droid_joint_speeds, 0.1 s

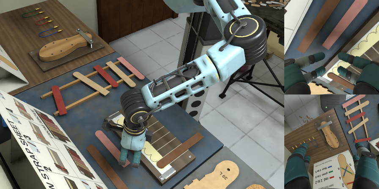R joints 111 16 -93 77 109 -97 -28, 490 -27 1149, 0 0 -100, 0 100 0, 112, tips 19 -66 131, 19 66 131, -19 66 131, -19 -66 131. L joints 63 93 -89 91 92 -65 61, 349 551 866, -2 -1 -100, -44 -90 2, 25, tips 19 20 110, 19 -21 109, -19 -22 109, -19 21 109. Torso joints 740. Base. Camera 475 974 1590, -21 -66 -72, -97 24 6

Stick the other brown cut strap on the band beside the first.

[0.00, 0.00, 0.00, 0.00, 0.00, 0.00, 0.00, 0.00, 0.000, 0.000, 0.000, 0.000, 0.000, 0.000, 0.000, 0.000, 0.000, 0.000, 0.000, 0.000, -0.05, -0.52, 0.08, -0.54, -0.01, 0.02, -1.39, 0.77, 0.000, 0.000, 0.000, 0.000, 0.000, 0.000, 0.000, 0.000, 0.000, 0.000, 0.000, 0.000, 0.000, 0.000, 0.000, 0.00]
